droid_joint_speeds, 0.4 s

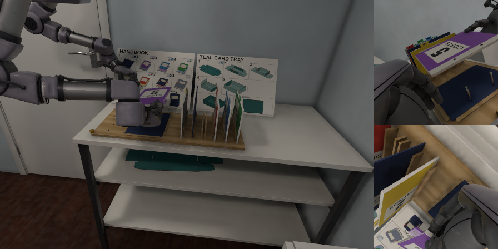R joints -33 13 118 76 -57 86, 284 -116 151, 33 92 21, 25 13 -96, 0, tips 15 38 125, 21 53 124, 5 53 125, -11 52 121, -30 54 109. L joints -51 16 128 67 -39 -52, 181 164 104, 11 -42 -90, -81 49 -33, 30, tips 15 -24 124, 22 -69 126, 5 -69 125, -11 -40 66, -27 -38 60. Torso joints 602. Base. Camera 192 -885 491, 23 85 -48, 97 -24 5

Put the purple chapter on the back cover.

[0.07, -0.07, -0.26, 0.05, 0.00, -0.23, 1.00, 0.000, 0.000, 0.000, 0.000, 0.000, 0.000, 0.000, 0.000, 0.000, 0.000, 0.000, 0.000, 0.000, 0.000, 0.000, 0.00, 0.00, 0.00, 0.00, 0.00, 0.00, 0.69, 0.000, 0.000, 0.000, 0.000, 0.000, 0.000, 0.000, 0.000, 0.000, 0.000, 0.000, 0.000, 0.000, 0.000, 0.000, 0.000, 0.000, 0.000, 0.000]
